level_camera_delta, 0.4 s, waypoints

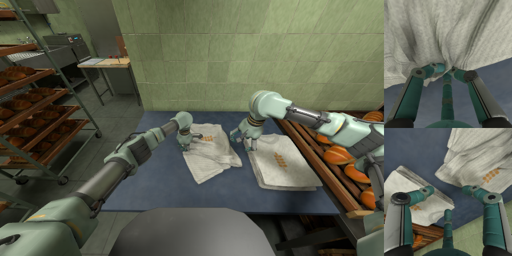R 240 454 401, 2 98 17, -25 -16 96, 62, tips 0 -39 146, 34 20 147, -34 20 146. L -42 635 501, 0 100 0, 49 0 -87, 1, tips 0 4 147, 13 -8 147, -4 -5 149. Base. Head 0 42. Camera 652, 0 67 74, 100 0 0

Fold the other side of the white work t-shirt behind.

R500501501500500500501t500500500i500500500m500500500 L500476503503500500516t500481488i479513486m526516480 B500500500
